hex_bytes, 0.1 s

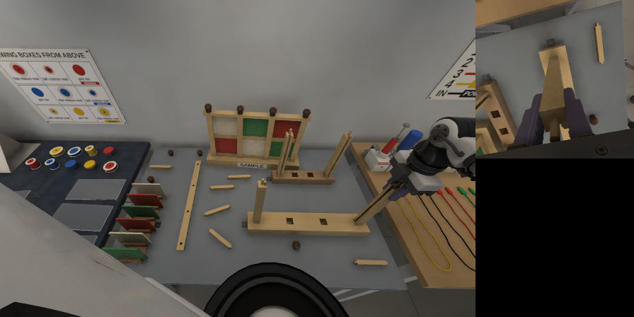R 446 480 301, 0 100 1, -3 1 -100, 23. Base. Head 26 48. Camera 1453, 0 74 67, 100 0 0

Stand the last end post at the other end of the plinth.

8018008008027F5800943800800800800800
